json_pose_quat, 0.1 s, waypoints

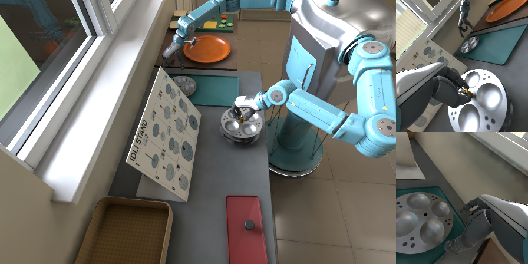R 704 -236 63, -2 17 -99, 99 12 0, 51, tips 17 -3 123, 21 93 125, 6 34 76. L 494 199 113, 4 -3 -100, -76 64 -5, 12, tips 15 -32 125, 24 -58 126, 6 -59 125. Base. Camera 780 745 810, -11 -59 -80, -97 23 -3
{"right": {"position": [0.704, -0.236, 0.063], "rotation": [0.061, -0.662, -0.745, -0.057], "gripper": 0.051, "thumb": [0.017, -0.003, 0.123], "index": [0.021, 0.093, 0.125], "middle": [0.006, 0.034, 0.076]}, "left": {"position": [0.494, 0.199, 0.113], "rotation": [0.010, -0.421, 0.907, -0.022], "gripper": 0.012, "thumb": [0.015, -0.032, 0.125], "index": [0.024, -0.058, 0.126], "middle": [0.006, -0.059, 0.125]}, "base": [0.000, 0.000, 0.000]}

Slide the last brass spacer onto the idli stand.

{"right": {"position": [0.704, -0.235, 0.062], "rotation": [0.062, -0.662, -0.745, -0.057], "thumb": [0.017, -0.002, 0.123], "index": [0.021, 0.092, 0.125], "middle": [0.006, 0.034, 0.075]}, "left": {"position": [0.495, 0.199, 0.114], "rotation": [0.010, -0.427, 0.904, -0.023], "gripper": 0.017, "thumb": [0.015, -0.029, 0.125], "index": [0.024, -0.061, 0.126], "middle": [0.006, -0.062, 0.125]}, "base": [0.000, 0.000, -0.001]}
